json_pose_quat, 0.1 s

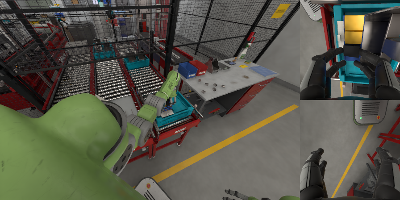R 355 -291 198, 0 0 -100, 0 100 0, 126, tips 18 -74 147, 18 74 147, -18 74 147, -18 -74 147. L 651 337 230, -5 -7 -100, 43 90 -8, 31, tips 18 23 146, 18 -24 147, -18 -17 145, -18 18 145. Base. Head 43 46. Camera 93 56 883, 51 48 -72, 68 -73 0
{"right": {"position": [0.355, -0.291, 0.198], "rotation": [0.001, 0.000, -1.000, 0.000], "gripper": 0.126, "thumb": [0.018, -0.074, 0.147], "index": [0.018, 0.074, 0.147], "middle": [-0.018, 0.074, 0.147], "ring": [-0.018, -0.074, 0.147]}, "left": {"position": [0.651, 0.337, 0.230], "rotation": [0.016, -0.220, -0.975, 0.039], "gripper": 0.031, "thumb": [0.018, 0.023, 0.146], "index": [0.018, -0.024, 0.147], "middle": [-0.018, -0.017, 0.145], "ring": [-0.018, 0.018, 0.145]}, "base": [0.000, 0.000, 0.000], "head": [0.750, 0.799]}

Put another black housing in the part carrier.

{"left": {"position": [0.648, 0.338, 0.228], "rotation": [0.015, -0.220, -0.975, 0.038], "gripper": 0.017, "thumb": [0.018, 0.020, 0.145], "index": [0.018, -0.018, 0.145], "middle": [-0.018, -0.018, 0.145], "ring": [-0.018, 0.017, 0.145]}}
